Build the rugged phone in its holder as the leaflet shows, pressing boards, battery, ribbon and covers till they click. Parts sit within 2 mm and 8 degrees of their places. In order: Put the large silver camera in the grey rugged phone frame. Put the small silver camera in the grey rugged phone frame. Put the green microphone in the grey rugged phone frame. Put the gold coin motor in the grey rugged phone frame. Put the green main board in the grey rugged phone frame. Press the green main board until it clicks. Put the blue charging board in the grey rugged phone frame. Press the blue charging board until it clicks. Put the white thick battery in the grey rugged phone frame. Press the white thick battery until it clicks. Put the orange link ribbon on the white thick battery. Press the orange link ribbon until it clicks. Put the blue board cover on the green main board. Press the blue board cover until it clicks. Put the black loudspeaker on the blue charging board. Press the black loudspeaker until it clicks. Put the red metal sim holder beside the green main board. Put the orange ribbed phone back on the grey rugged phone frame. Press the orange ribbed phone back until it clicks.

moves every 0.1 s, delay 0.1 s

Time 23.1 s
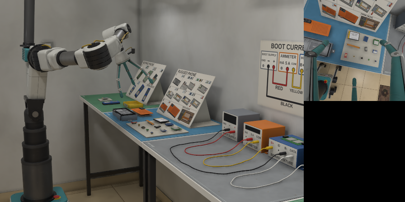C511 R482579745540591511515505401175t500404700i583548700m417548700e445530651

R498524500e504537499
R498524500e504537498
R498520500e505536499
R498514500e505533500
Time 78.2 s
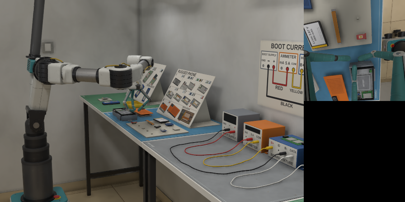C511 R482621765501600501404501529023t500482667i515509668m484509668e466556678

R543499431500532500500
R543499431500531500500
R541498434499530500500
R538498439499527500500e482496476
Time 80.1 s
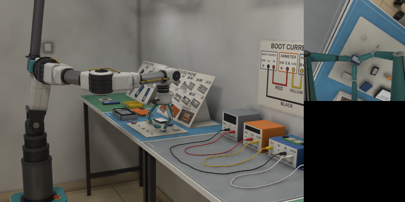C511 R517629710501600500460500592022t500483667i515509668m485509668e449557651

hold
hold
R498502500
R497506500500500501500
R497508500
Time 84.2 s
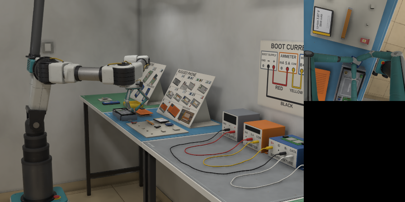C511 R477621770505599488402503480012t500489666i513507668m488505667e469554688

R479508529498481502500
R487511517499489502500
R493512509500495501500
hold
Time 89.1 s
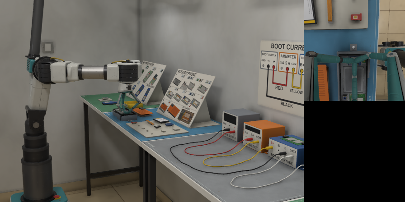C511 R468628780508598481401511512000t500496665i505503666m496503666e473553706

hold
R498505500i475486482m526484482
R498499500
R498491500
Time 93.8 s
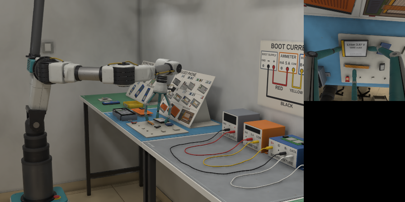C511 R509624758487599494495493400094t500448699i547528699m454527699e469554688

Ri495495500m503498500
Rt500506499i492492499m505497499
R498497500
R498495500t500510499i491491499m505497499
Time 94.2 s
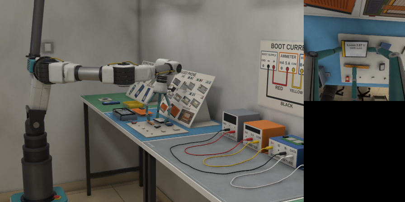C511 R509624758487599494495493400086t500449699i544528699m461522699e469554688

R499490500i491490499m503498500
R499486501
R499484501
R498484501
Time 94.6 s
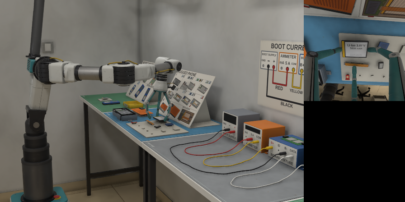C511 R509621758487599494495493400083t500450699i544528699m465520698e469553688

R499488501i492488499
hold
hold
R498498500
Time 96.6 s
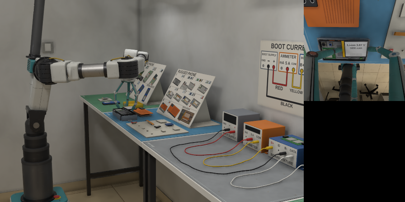C511 R463613790489599494491493401083t500450699i546527699m465520698e473549704

R482510511
R490511505
hold
R498503501
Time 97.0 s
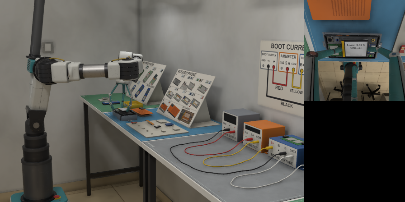C511 R457617793489599494490493401083t500450699i546527699m465520698e473550709

hold
hold
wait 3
R499500501500501500500
R499502501499502501500
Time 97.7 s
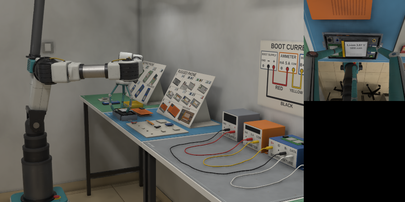C511 R457618794489599495490494401083t500450699i546527699m465520698e473551709

R499503501
R498502500
R498501500
hold
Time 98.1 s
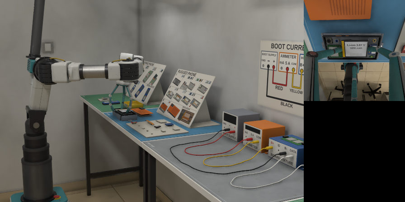C511 R457619794488599494488493401083t500450699i546527699m465520698e473552710

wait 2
Rt500506500i493492499
Rt500502500i498497500
Rt500499500i501500500m500500501
Rt500499500i501501500m499501501
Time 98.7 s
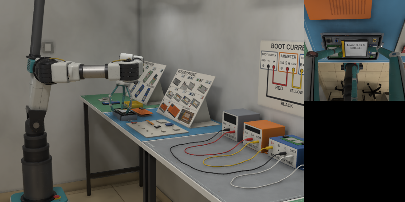C511 R457619794488599494488493401084t500449699i546528699m465520699e473552710

Rt500498500i502501500m498501501
Rt500498500i502501500m497502500
Rt500495500i505502500m493504500
Rt500496500i504501500m488507500
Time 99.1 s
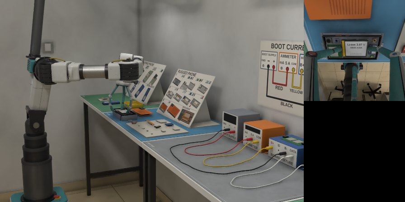C511 R457619794488599494488493401089t500446699i548529699m463522699e473552710

Rt500498500i501500500
Ri498498500
hold
R499496501
R499493501
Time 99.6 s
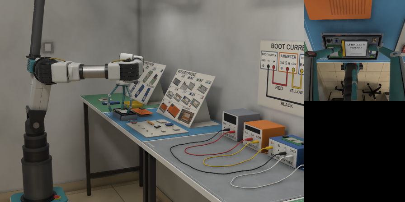C511 R457619794488599494488493401100t500443699i550529699m452528700e473552710

R499490501
R498489500
hold
hold
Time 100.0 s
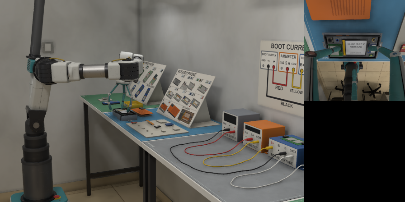C511 R457617794488599494488493401100t500443699i549528699m452528700e473551710

R499498501
hold
hold
R500499501501501499500t500503500i497499500m502499500
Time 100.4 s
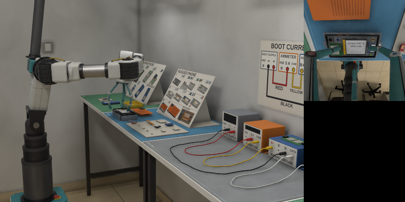C511 R457616794488599494488493401100t500443699i549528699m452528700e473550710

R501500501501501498500t500509500i492496500m507496500
R502502501t500513500i489494500m510494500
R502504501501500498500t500501500i499499500m501499500
R501507501t500511499i486492498m514492498
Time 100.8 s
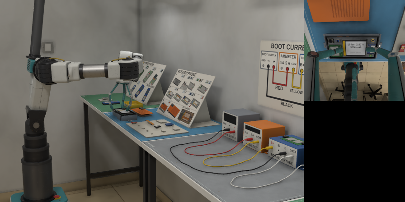C511 R458616794489599495487494401081t500454699i541524699m459524700e473550709

R500508500t500502500i498499500m502499500
R499508500t500505500i497498500m504498500
R499507500t500499501
R499508500i503501501
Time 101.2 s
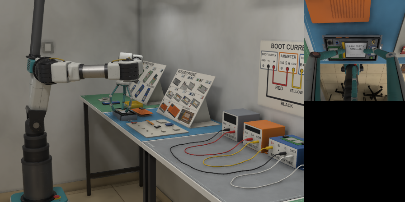C511 R458618794491599496487495401069t500459699i534520698m463521699e473551709

R499508500t500498501i503501502
R499508500i504501502
Rt500497501
R499504500i505501502
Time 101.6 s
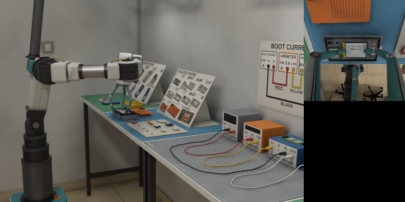C511 R458619794491600497487496401069t500459699i534521698m463521699e473552709

R499500500t500496501
R499494500i506501502
R499488500t500496501i506502502
R498488500t500499500i505502501
R498491500t500502499i499500499
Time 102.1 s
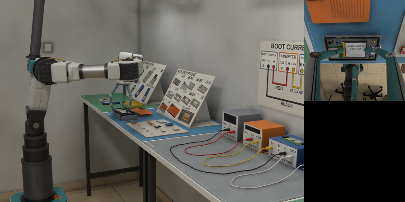C511 R458617794491599496487495401075t500456700i539522701m463521699e473551709

Ri497499499
hold
hold
R502496497501499500500t500503493i497499495m502499493
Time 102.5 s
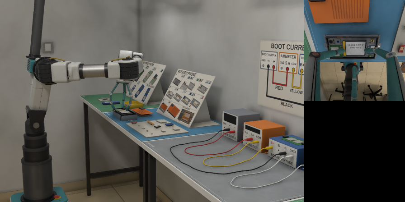C511 R458615794490599496487495401072t500458699i538521700m463521699e473550709

R507493492502498500500t500509478i493496480m507496478
R516493483504495500500t500512470i490494469m510494470
R524495474506492500500t500511478i491495475m509495477e494502459
R534498464509488500500t500510490i492496487m508495489e490505446
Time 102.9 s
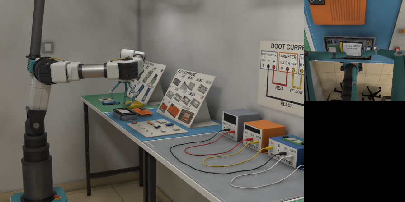C511 R462614790490600499491498400048t500470672i526515674m474515673e473550705

R541499457511485500500t500510498i492496497m508495498e485508438
R545500452512484499500t500506499i491495499m505497499
R547502450513483499500t500505500i496497500m505498500
R547510451513483498500t500501500i499500500m501500500
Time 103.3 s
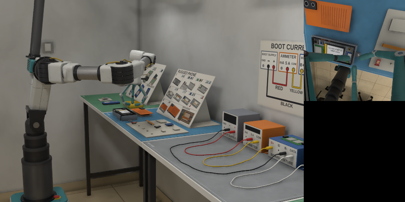C511 R477614775490599511510512401027t500480667i517510667m482510667e468552684

R545519452512484497500t500506497i494497497m508496497
R540528458510486497500t500502500i498499500m502499500
R533531465509489497500t500506497i494496497m506496497
R523528476506492498500t500499502i501501502m498501502
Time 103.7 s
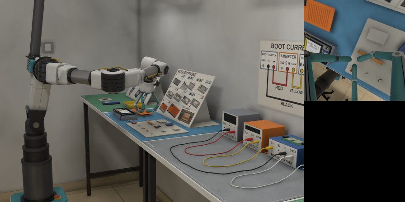C511 R493621759489597523529526408018t500484666i513508666m487508666e459558666

R514520485504495498500
R507511493502497498500
hold
Ri501500500
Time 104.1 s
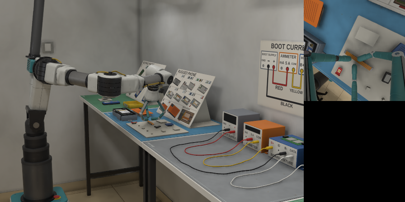C511 R499628754489595527535530411020t500484668i513508668m486508668e456562661

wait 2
R498502501
R498506501
R498508501
R498506500
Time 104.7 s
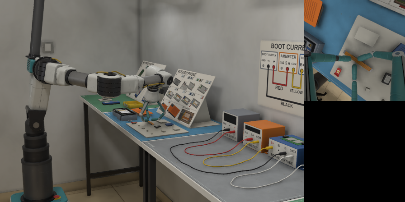C511 R499629754489596528535530411020t500484668i514508668m486508668e456562661

R498503500
hold
hold
hold
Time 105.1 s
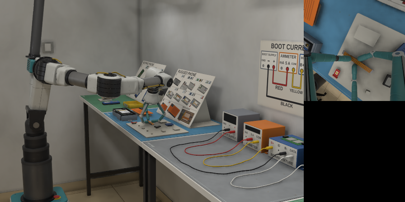C511 R499631754489596527535529411020t500484668i514508668m486508668e455563661

Rt500505500i496497500m504497500
hold
Rt500505500i496497500m505497500
Rt500505500i495498500m505498500
Rt500505500i499500500m501500500
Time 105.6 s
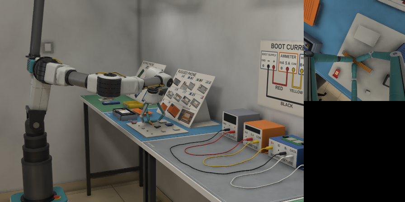C511 R498631754489596527535530411011t500489668i511506668m489506668e455563661

Rt500505500
Rt500505500i500501499m500501499
Rt500501499i497499498m504499498
R499497501t500499499
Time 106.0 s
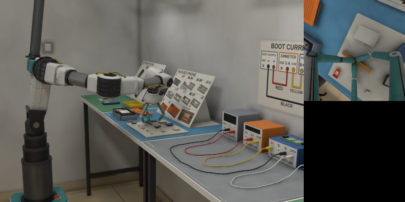C511 R499631754489596527535529411006t500495668i510505668m490505668e455563661

R499495501t500499499i496498499m504498499
R499490501499500500500
R499486500
R499484500
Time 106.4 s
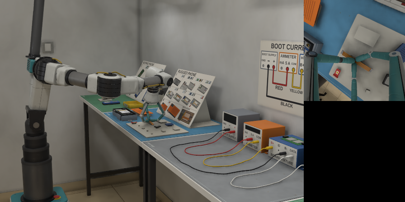C511 R499630754489596527535529411005t500495666i510504668m491504668e456562661

R499485501e501493500
R498489501
hold
R498497500
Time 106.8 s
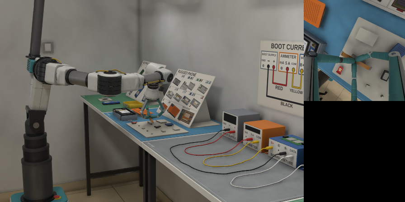C511 R499626754489596527535529411004t500495666i510504668m491504668e456560661

R499498500
hold
hold
R495491505
R489484511498500499500
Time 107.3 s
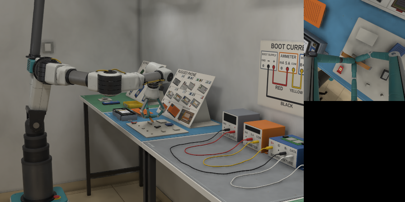C511 R499625754489596527535529411004t500495666i510504668m491504668e456560661

R480478522496500499500
R470478532495499498500
R461484543493499498500
R453491550492499497500
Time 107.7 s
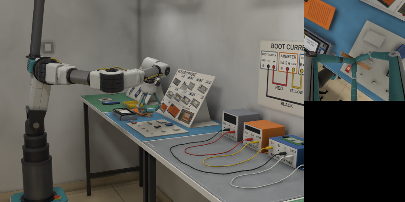C511 R493619760490597523535525410004t500495666i510504668m491504668e459557665

R449497555492499497500e523492548
R448499556492499497500
R450499554492499497500
R453501551493499497500
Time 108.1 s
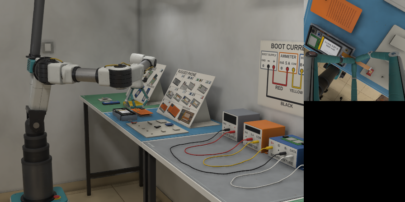C511 R476617778494599513537515408004t500495666i510504668m491504668e467554682

R461509542494499498500
R470516531496499499500
R481519519
R490517509499500499500
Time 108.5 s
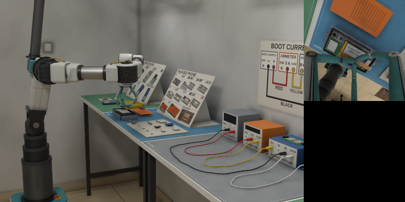C511 R462620794496600505539506408004t500495666i510504668m491504668e472554702

R495510503
R498504501
hold
hold
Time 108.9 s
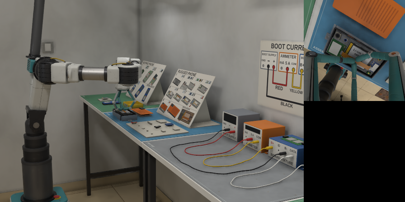C511 R460625796497600504539505408004t500495666i510504668m491504668e473556706

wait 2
R499501500
R499502500500500499500
R499503500
R498502500499500499500
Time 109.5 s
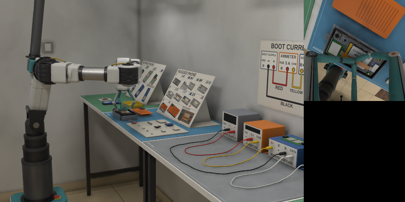C511 R460626796497600504539505408004t500495666i510504668m491504668e473556705

hold
R498501501498500499500
R499500501
hold
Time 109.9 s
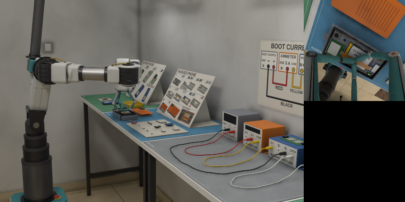C511 R460627796498600503539503408004t500495666i509504668m491504668e473556706

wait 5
R499500500
Rt500495501i500501499m500501499
Rt500491501i503503499m497503499
Rt500490502i504504500m496504500
